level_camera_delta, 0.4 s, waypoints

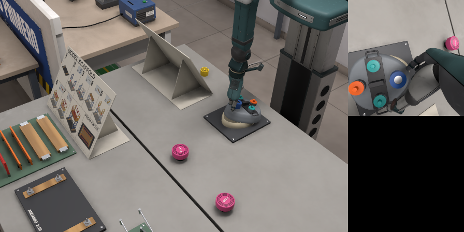R 268 1147 1424, 15 86 49, -35 51 -78, 58, tips 15 -4 124, 15 94 126, 6 44 74. Base. Camera 1269, 0 66 75, 100 0 0

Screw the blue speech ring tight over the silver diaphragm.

R485493513513420493497t500503500i500501500m500500500 B500500500
